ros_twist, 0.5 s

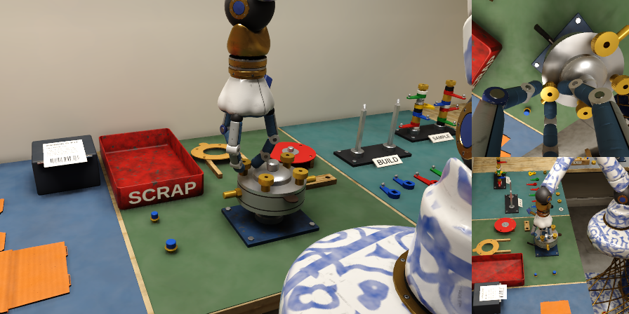R 467 -6 120, 0 0 -100, -100 -5 0, 23, tips 0 -21 146, 17 10 146, -16 9 146. Base. Camera -65 379 429, 75 -52 -42, -56 -83 3

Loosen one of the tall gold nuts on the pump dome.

twist: {linear: {x: 0.000, y: 0.000, z: 0.003}, angular: {x: -0.01, y: -0.01, z: -2.15}}
gripper: {position: 0.029}
thumb: {thumb_x: 0.000, thumb_y: -0.003, thumb_z: 0.000}
index: {index_x: 0.006, index_y: 0.003, index_z: 0.001}
middle: {middle_x: -0.006, middle_y: 0.002, middle_z: 0.000}
cmd_vel: {linear: {x: 0.000, y: 0.000}, angular: {z: 0.000}}
